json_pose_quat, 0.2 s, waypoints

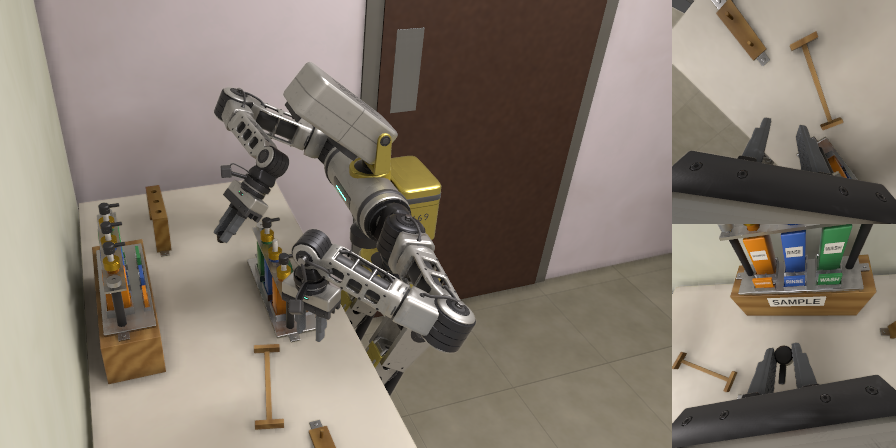R 415 11 1065, 64 18 -74, 26 -97 0, 22. L 300 345 1023, 0 0 -100, 64 -77 0, 36. Base. Camera 617 1325 1983, -29 -78 -56, -95 33 3
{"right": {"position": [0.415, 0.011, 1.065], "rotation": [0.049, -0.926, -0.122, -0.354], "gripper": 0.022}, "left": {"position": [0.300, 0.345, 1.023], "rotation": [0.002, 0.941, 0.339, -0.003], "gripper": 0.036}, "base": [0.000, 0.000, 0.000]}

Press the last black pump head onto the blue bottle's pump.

{"right": {"position": [0.412, 0.011, 1.067], "rotation": [0.048, -0.925, -0.122, -0.356], "gripper": 0.012}, "left": {"position": [0.297, 0.345, 1.024], "rotation": [0.002, 0.941, 0.339, -0.001]}, "base": [-0.041, 0.000, 0.004]}
